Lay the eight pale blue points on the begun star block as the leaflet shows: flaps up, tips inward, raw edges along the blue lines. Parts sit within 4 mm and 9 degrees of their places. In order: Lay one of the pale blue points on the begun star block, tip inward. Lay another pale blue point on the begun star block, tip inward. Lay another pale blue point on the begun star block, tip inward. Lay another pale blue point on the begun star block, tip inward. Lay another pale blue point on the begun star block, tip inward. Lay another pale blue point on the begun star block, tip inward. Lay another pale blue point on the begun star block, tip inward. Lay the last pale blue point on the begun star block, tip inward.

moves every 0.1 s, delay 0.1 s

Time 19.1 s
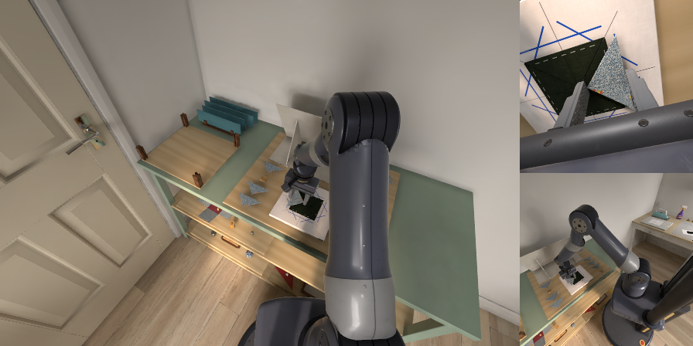C549 R538682375500600500413500549050e541557323 E505549

hold
hold
hold
R501501500
R502502500
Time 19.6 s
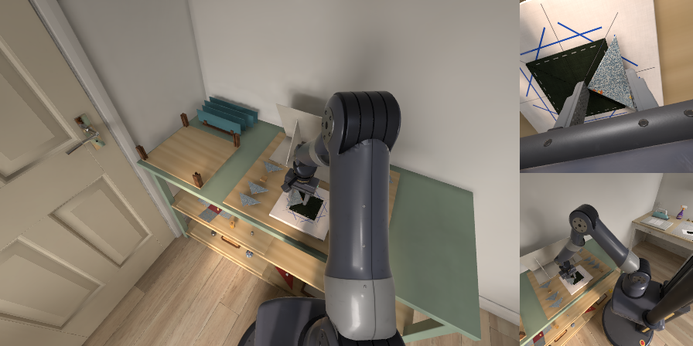C549 R538682375500600500413500549050e541557323 E505549

R501503499
R501502499
R500501499
hold
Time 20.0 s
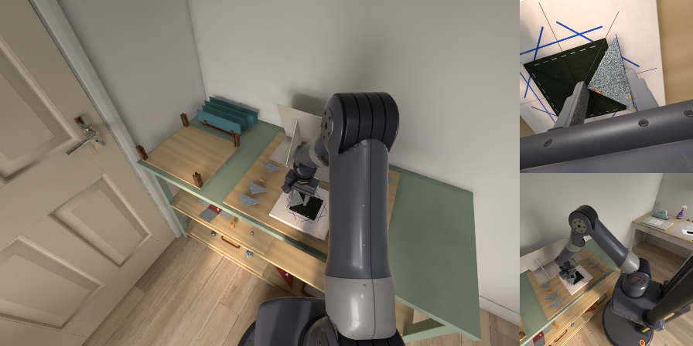C549 R539683375500600500413500549050e541557324 E505549

hold
hold
R501499499500500500507
hold
hold
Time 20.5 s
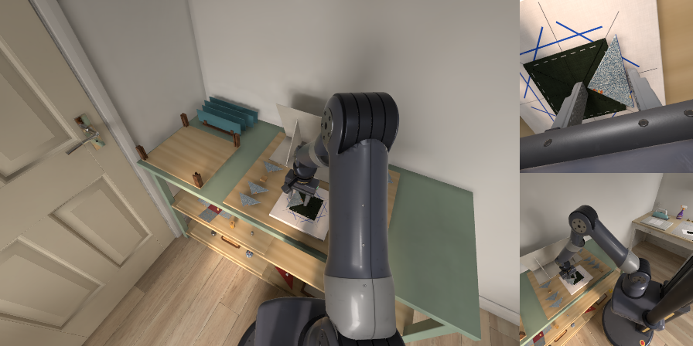C549 R539683375500600500413500549057e541557324 E505549

hold
R500497499
R500492499
R498487499500502500500
R493484499500507500500
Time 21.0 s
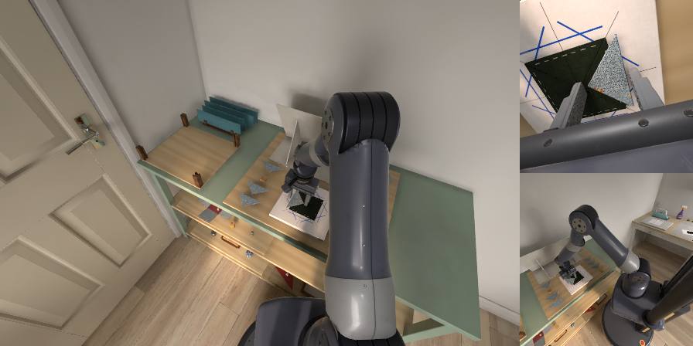C549 R539681375500600500413500549057e541556322 E505549

R485483499500514500500
R475484499500523500500
R465487499500532500500
R459490499500538500500
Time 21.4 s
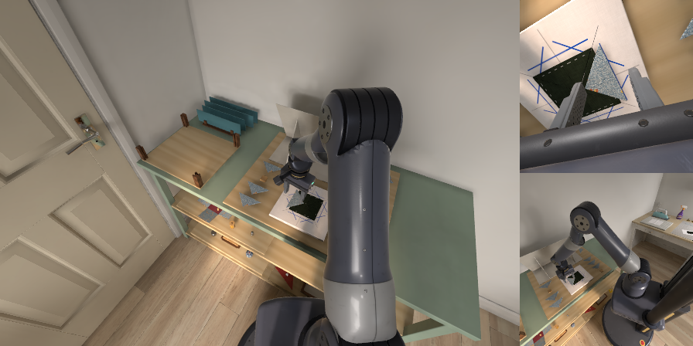C549 R530674375500600500429500571057e536553319 E505549

R457494499500541500500
R456498498500542500500
R456502498500542500500
R456505498500542500500
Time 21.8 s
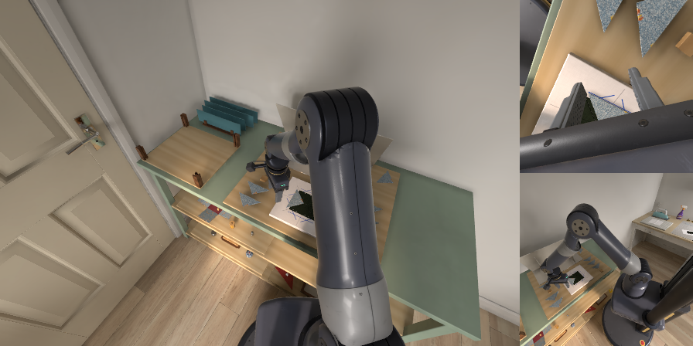C549 R511673374500600500482500598057e526554318 E505549

R458507499500540500500
R464509499500535500500
R472510499500528500500
R481508499500519500500
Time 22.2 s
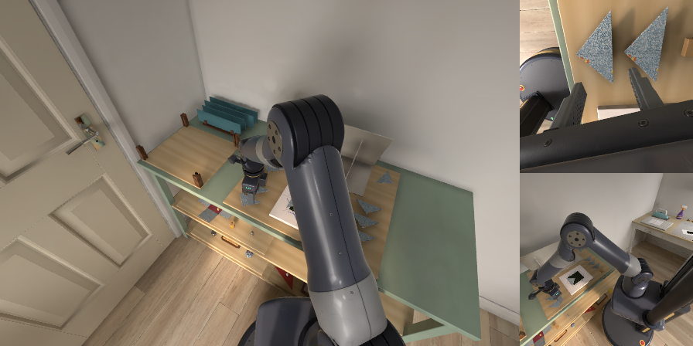C549 R494676374500600500537500593057e517559320 E505549

R490505499501510500500
hold
hold
hold
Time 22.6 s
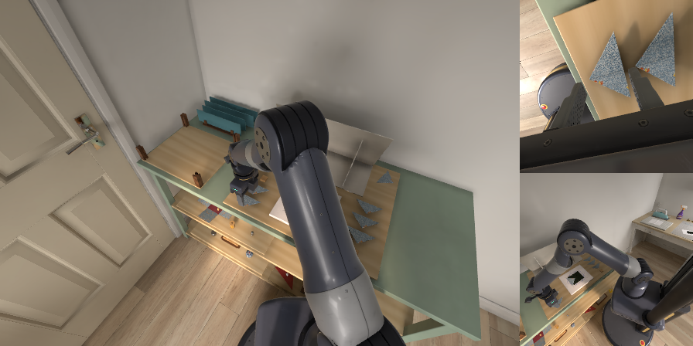C549 R490678374501600500549499587057e515560320 E505549

hold
hold
hold
R502499499
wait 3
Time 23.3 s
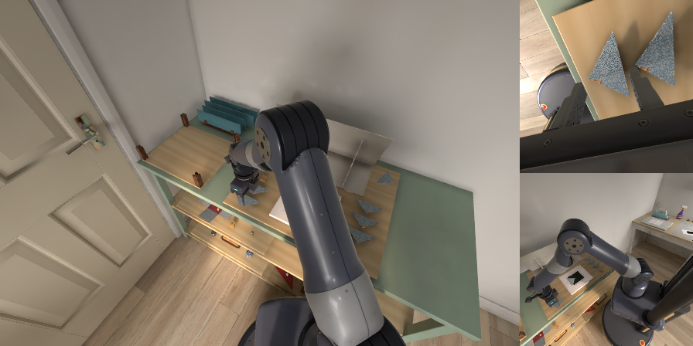C549 R490678374500600500549499587057e515560320 E505549

R501506499
R500512499
R500513499
R501509500
R501506499
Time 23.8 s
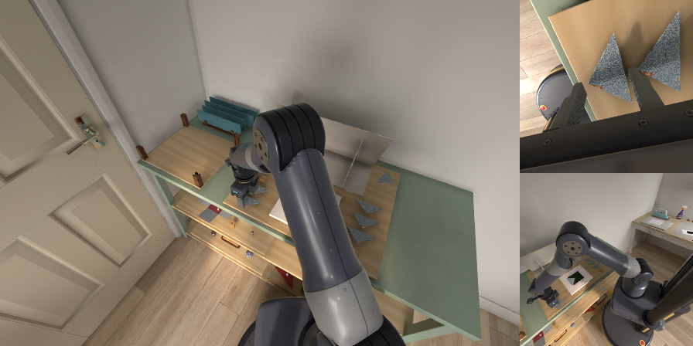C549 R490683374501600500549500587057e514563322 E505549

R501504499
hold
hold
hold
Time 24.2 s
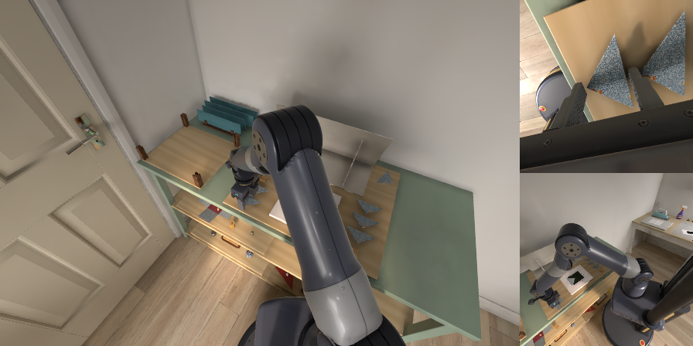C549 R490685374501600500549500587057e514563322 E505549

R501499499500500500491
hold
hold
hold
R501496500
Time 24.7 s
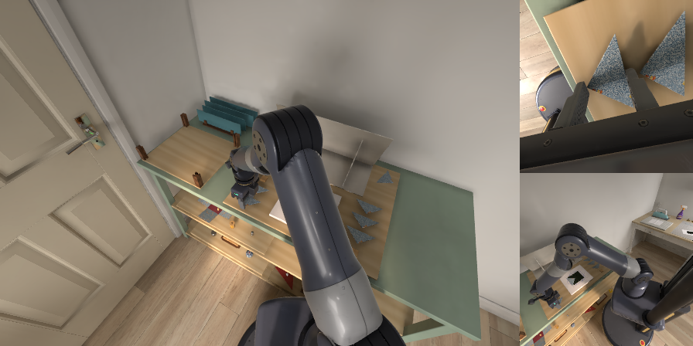C549 R490685374501600500549500587050e514563322 E505549

R501490500500500501497
R504485499
R510482499
R520481500
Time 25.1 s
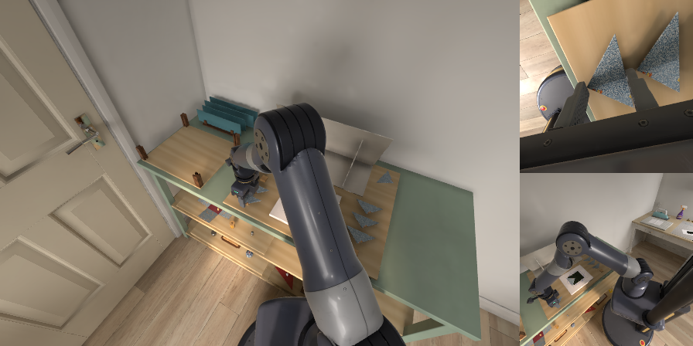C549 R491680374500600500549500587050e516560320 E505549

R533483502
R544486503
R552489503
R556493502
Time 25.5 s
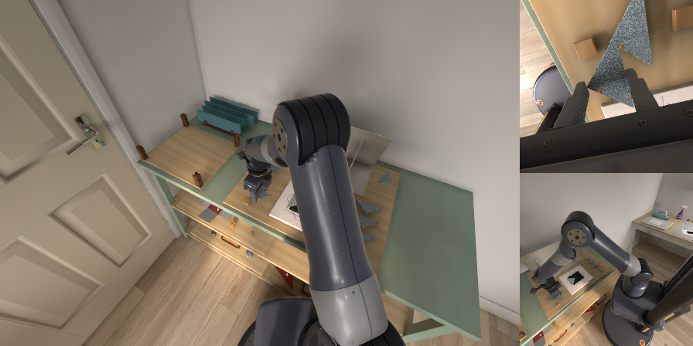C549 R506674376500600500549500587050e527554319 E505549

R557497503
R557502503
R557506503
R555510502
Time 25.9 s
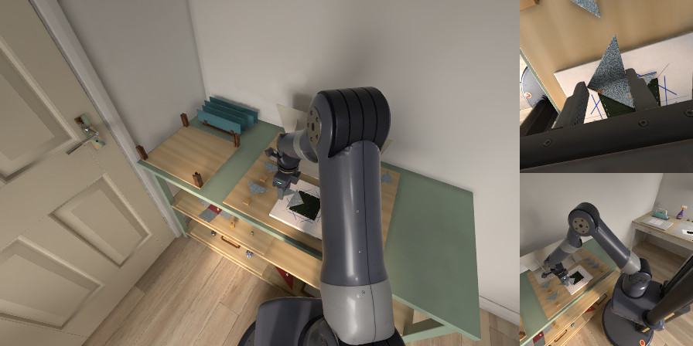C549 R531673377500600500549500587050e539553320 E505549

R548512502
R538512502
R524510501
R513507500
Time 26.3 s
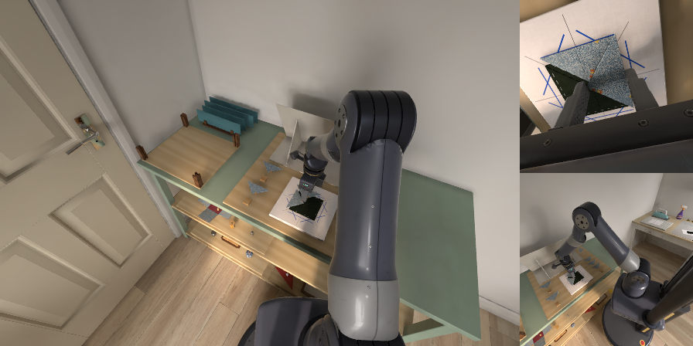C549 R549679379500600500549500587050e548557323 E505549

hold
hold
hold
hold
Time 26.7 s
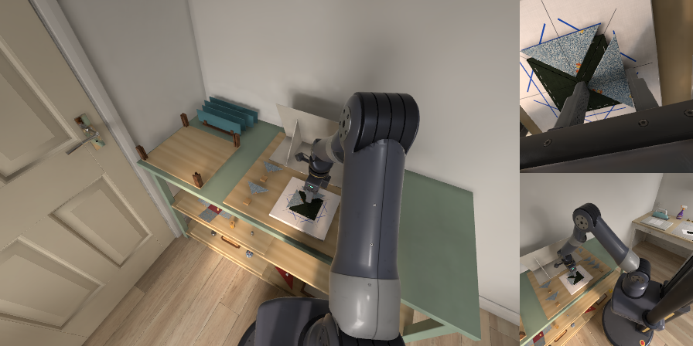C549 R551680379500600500549500587050e549557324 E505549

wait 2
R499500499
hold
R500499499
hold
R501500499
R500504500
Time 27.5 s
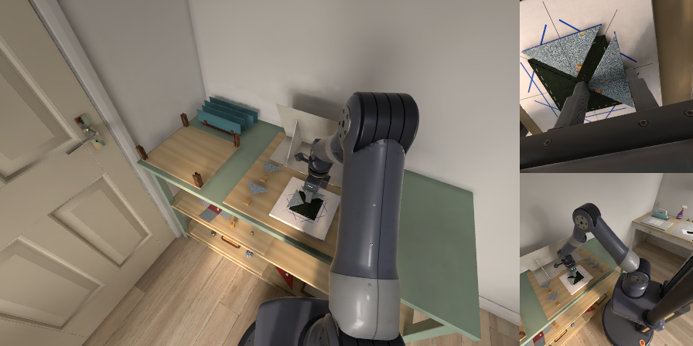C549 R551680379500600500549500587050e548557324 E505549

R500508500
R500508499
R501505499
hold
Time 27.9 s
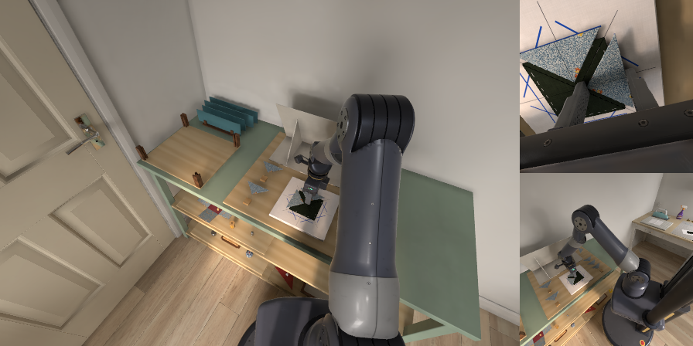C549 R551683379500600500549500587050e549559326 E505549

hold
hold
R500499499500500500507
hold
hold
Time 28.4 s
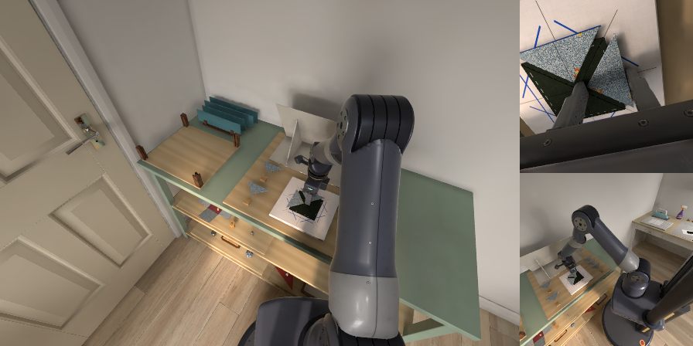C549 R551683379500600500549500587057e549559326 E505549

hold
R500497499
R500492499
R504487499500501500500
R510483500500505500500
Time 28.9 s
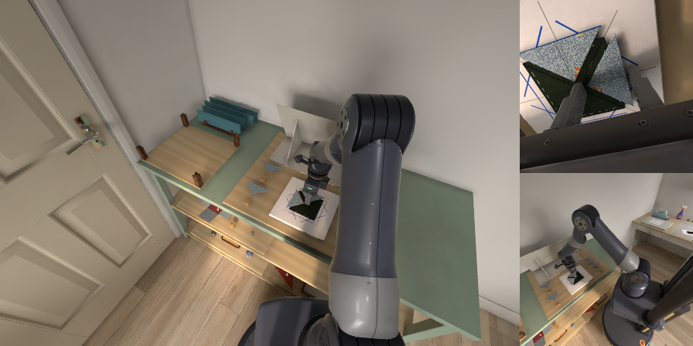C549 R551681379500600500549500587057e549558324 E505549

R522483500500511500500
R535484497500517500500
R547487491500524500500
R553490484500529500500
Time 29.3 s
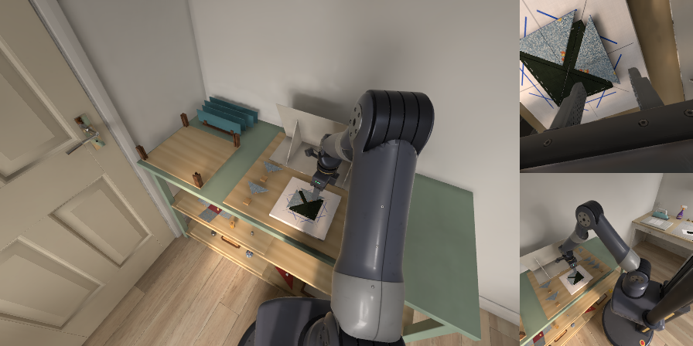C549 R563674378500600500565500576057e556554320 E505549

R556494479500531500500
R558496476500531499500
R558498476500531499500
R557499480500531500500
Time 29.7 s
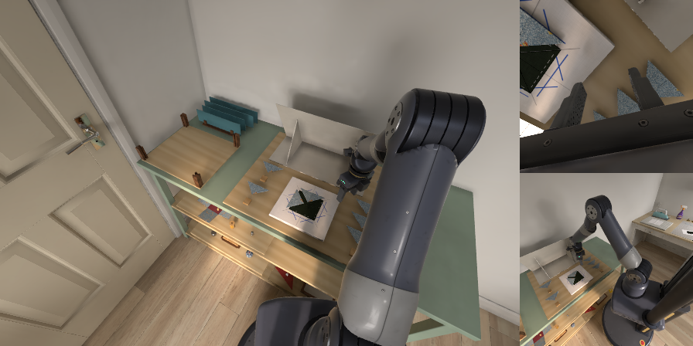C549 R587672370500600500592500538057e568552314 E505549

R558500488500531500500
R560500498499531499500
R557500511499531499500
R552502526500531499500
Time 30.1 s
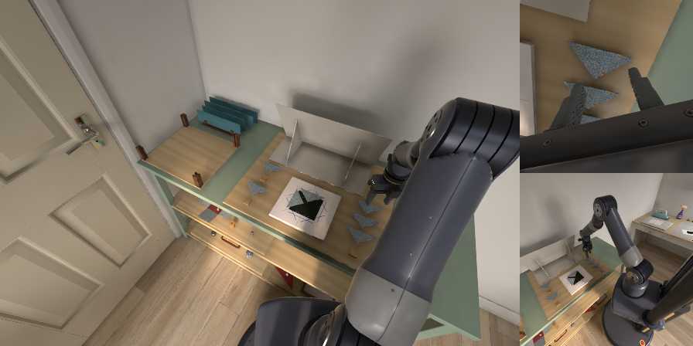C549 R613672367500600500600500492057e581558314 E505549

R546505538500532499500
R538508545500531500500
R532511548500529499500
R525514545500526499500
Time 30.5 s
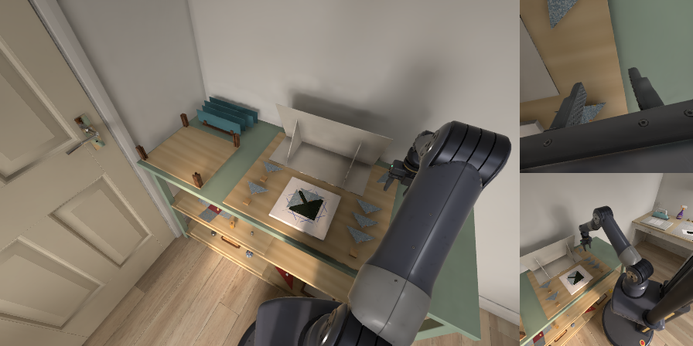C549 R632675384499600499585500448057e591579324 E505549

R517514537501521499500
R509512525501513499500
R504507514501507500500
hold
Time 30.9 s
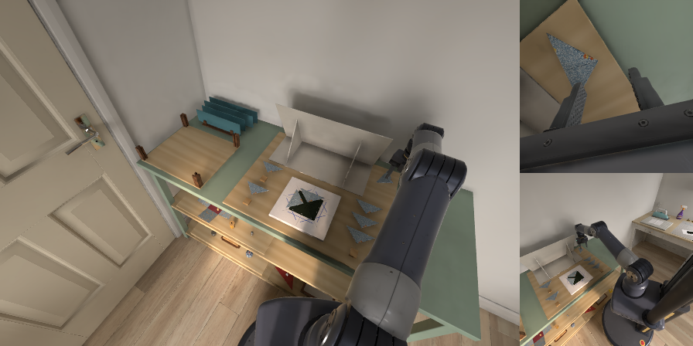C549 R638681398500600499568500427057e594599330 E505549

hold
hold
hold
R500505500
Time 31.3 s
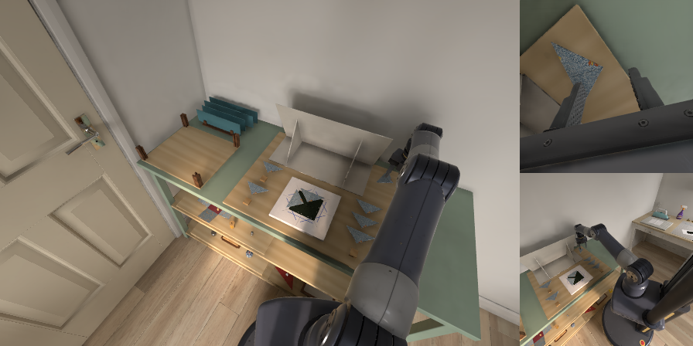C549 R638681398499600500567500426057e594599330 E505549

R501510500500499499500
R501511500
R500509500
R499507499
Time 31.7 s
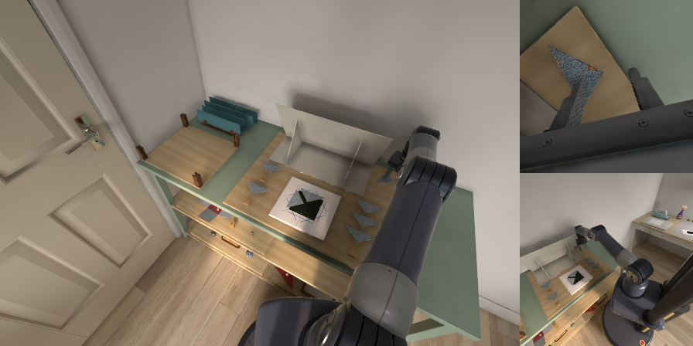C549 R639685399500600500568500427057e594602331 E505549

R499504499
R500501496
R500501492
R501501485
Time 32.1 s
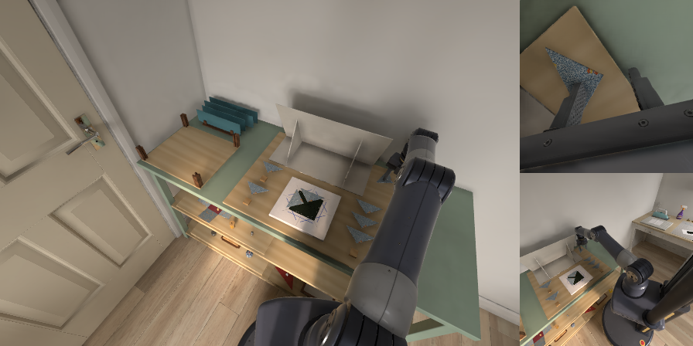C549 R639686398500600500568500427057e594600331 E505549

R502501481
R502501483
R501501488
R500501493
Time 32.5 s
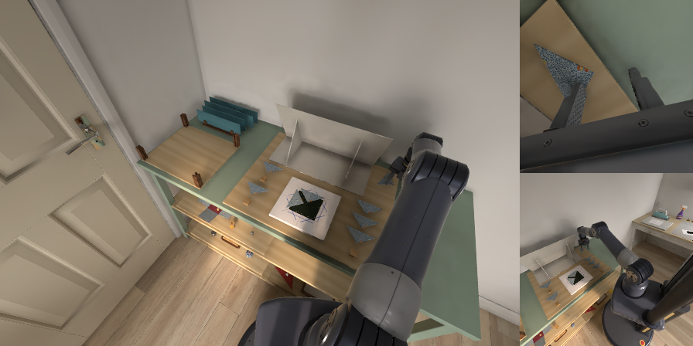C549 R640686392500600501568500427057e595594328 E505549

hold
R500498497
R499495499
R496492508
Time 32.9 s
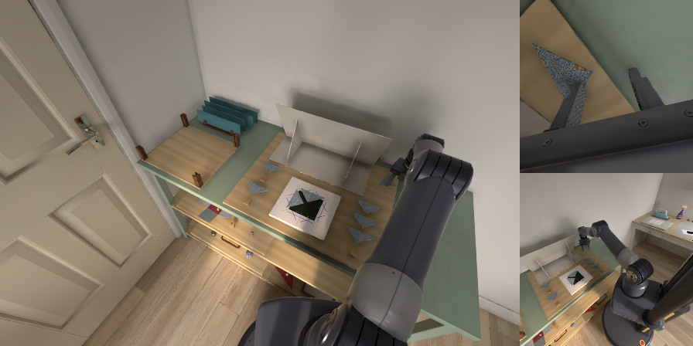C549 R640686391500600500568500427057e595593328 E505549

R493492517
R494496518
R496498514
R497499507
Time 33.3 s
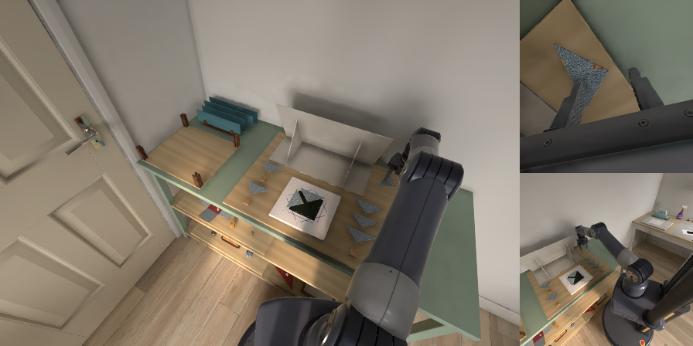C549 R638684397500600499568499427057e593599331 E505549

hold
hold
hold
R500504503
R499508506
